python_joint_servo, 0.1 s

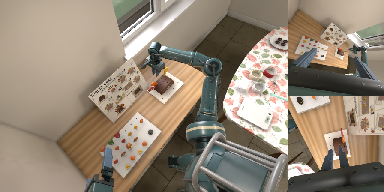R joints 17 123 -23 82 -58 92 112, 296 -603 308, 0 1 -100, 75 -66 -1, 17. L joints 130 8 -55 44 -67 95 -144, 449 -23 651, 22 -74 -63, -51 -64 57, 110. Torso joints 378. Base. Camera 284 -4 1114, 9 -47 -88, -100 -4 -8
right.servo_j([0.304, 2.154, -0.403, 1.437, -1.006, 1.607, 1.957])
right.gripper.move(0.017)
left.servo_j([2.260, 0.140, -0.958, 0.770, -1.178, 1.663, -2.515])
left.gripper.move(0.110)
torso.move(0.378)
base.move(0.000, 0.000, 0.000)

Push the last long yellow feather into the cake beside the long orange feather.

right.servo_j([0.323, 2.143, -0.415, 1.443, -1.006, 1.601, 1.938])
